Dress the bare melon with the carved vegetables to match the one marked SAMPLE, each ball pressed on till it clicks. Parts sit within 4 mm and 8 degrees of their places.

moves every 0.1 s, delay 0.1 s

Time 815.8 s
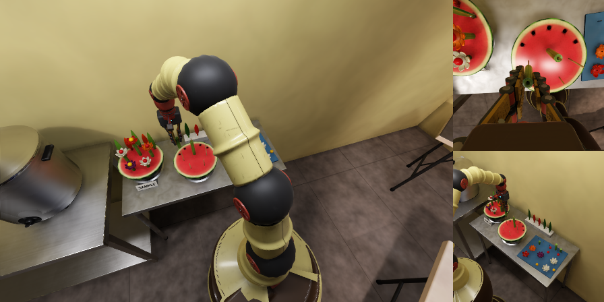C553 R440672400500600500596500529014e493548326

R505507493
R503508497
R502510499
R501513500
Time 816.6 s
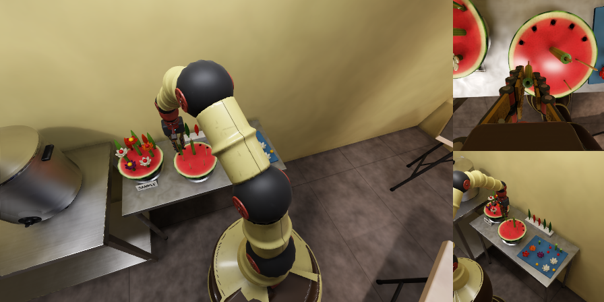C553 R440689398499600500596501529014e490553331

R502530500
R502523499
R501515499
R502510499
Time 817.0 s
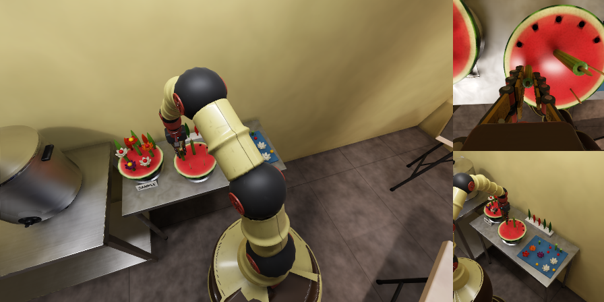C553 R441699398499600500596501529014e487558334

R501504499
hold
hold
R502499499499500500513
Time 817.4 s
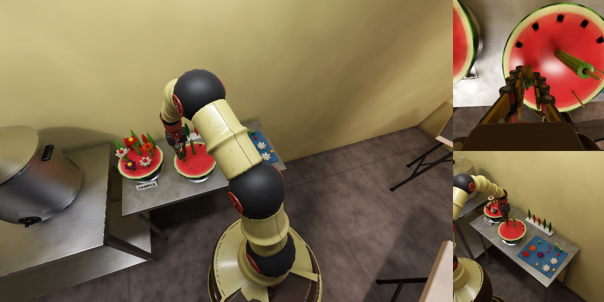C553 R440700398499600500596501529014e487559335

hold
Re497500505
hold
R501498500
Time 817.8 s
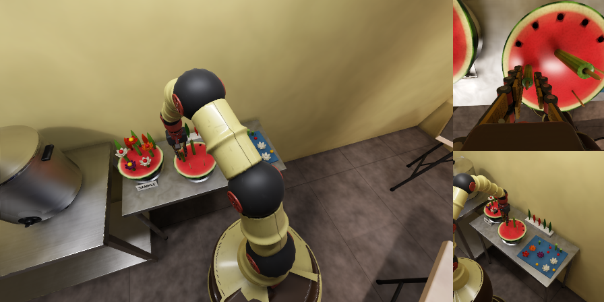C553 R441700398499600499596501529027e487559335

hold
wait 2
R501496500
R501493500
R501484500
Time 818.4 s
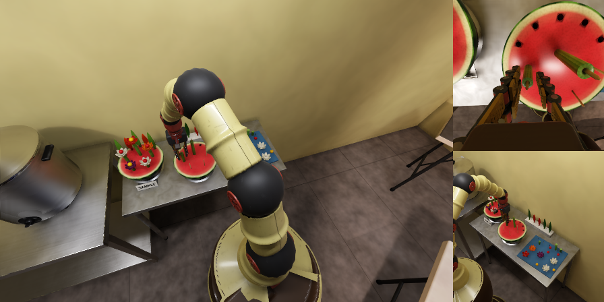C553 R441699398499600499596501529027e487558335

R501473499500500501503
R502458500
R506449502500500500500
R516452509
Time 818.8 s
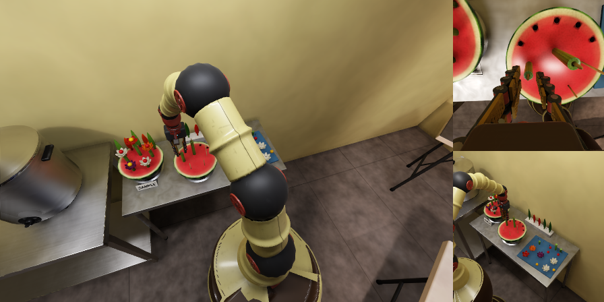C553 R441686398498600500596502529029e492551329

R526462517
R538477525
R545488530500500499500
R549498531
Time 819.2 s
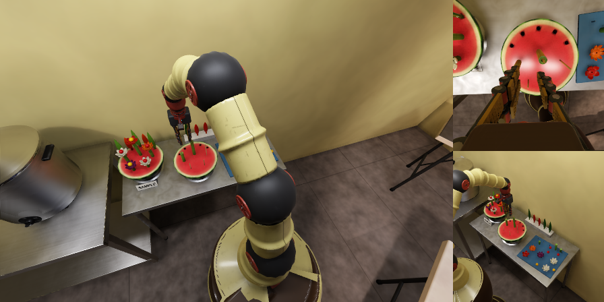C553 R455672408498600500596502529030e499547330

R549504531
R548509530
R547513529
R546515529
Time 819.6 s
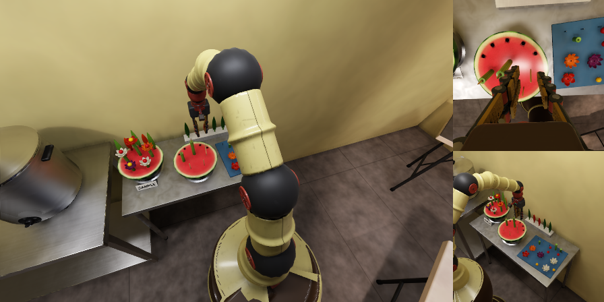C553 R473675420498600499596502529030e507551338

R546517529
R545519528501500499500
R545520527
R544521527
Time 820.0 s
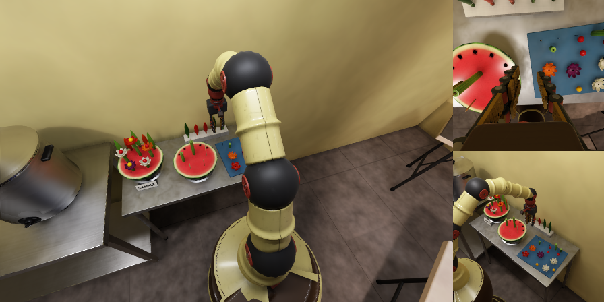C553 R494685434498600499596502529030e514558348

R543522527501500499500
R543523527
R543524527
R542525526
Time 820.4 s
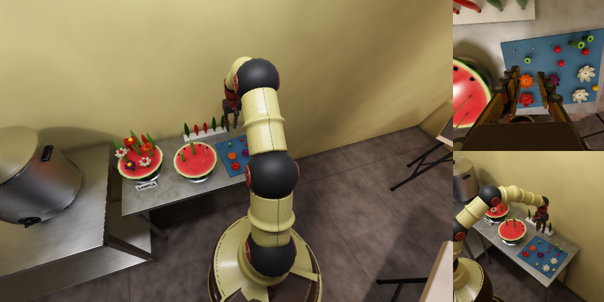C553 R513695446499600499596502529030e522568359

R541525526
R540526525501500498500
R537527523
R527522517
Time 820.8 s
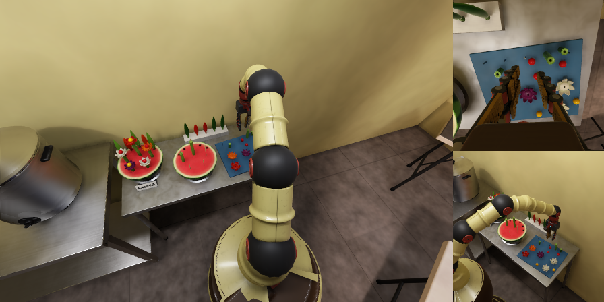C553 R530707457500600499596501529030e530582368

R517513511
R508505504
R503501501
hold
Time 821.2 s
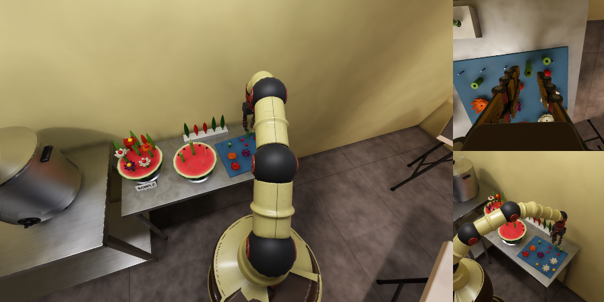C553 R535711460500600499596500529030e532587370

R500500499501500500500
hold
hold
hold
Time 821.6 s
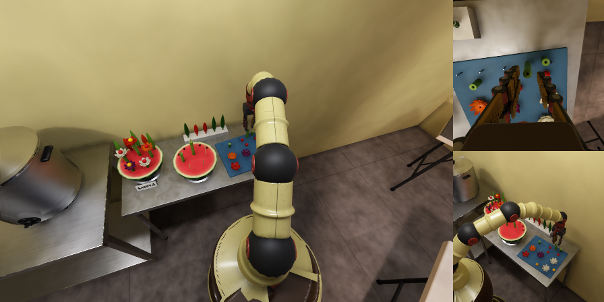C553 R535712461500600500596500529030e532587371

hold
R499497497
R498497496
hold
hold
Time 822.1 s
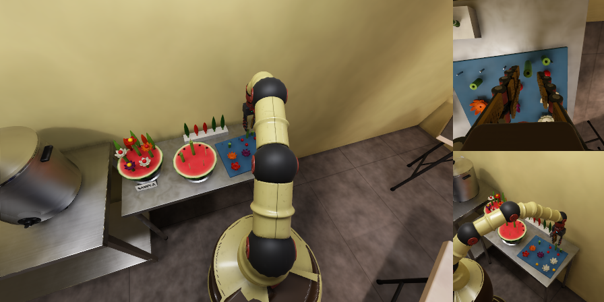C553 R534711460500600500596500529030e532586370

hold
R500505499
R500512499
R499518499
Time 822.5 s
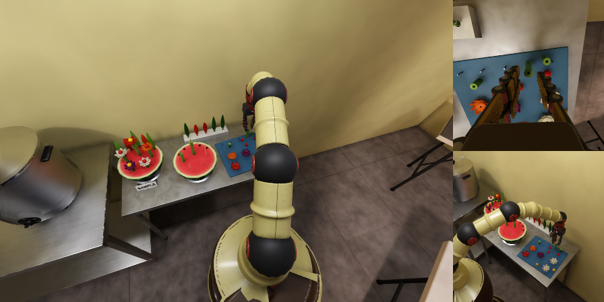C553 R534713460500600500596500529030e532588371

R499518499
R500515498
R500510498
R500503499
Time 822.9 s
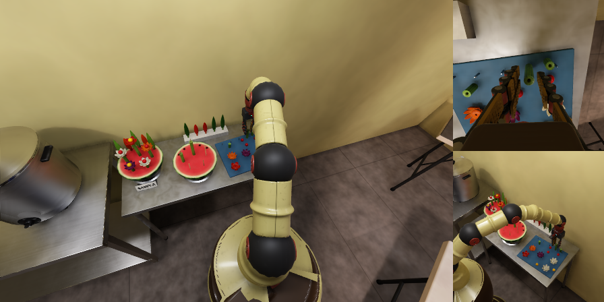C553 R534721460500600500596500529030e532593373

R500499499
hold
R500498498500500500469
hold
hold
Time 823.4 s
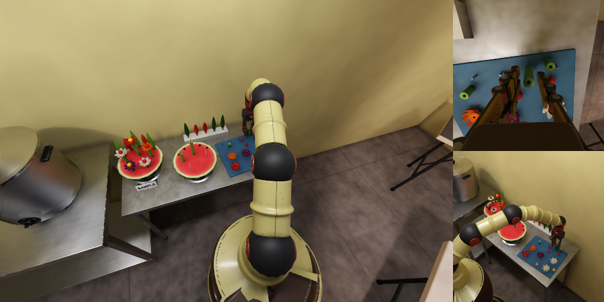C553 R534722460500600500596500529030e532593373

hold
hold
hold
hold
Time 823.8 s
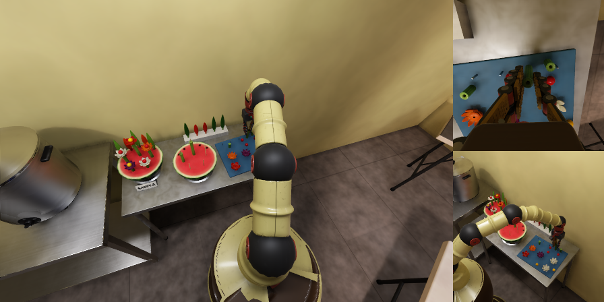C553 R534722460500600500596500529016e532593373

hold
hold
hold
hold
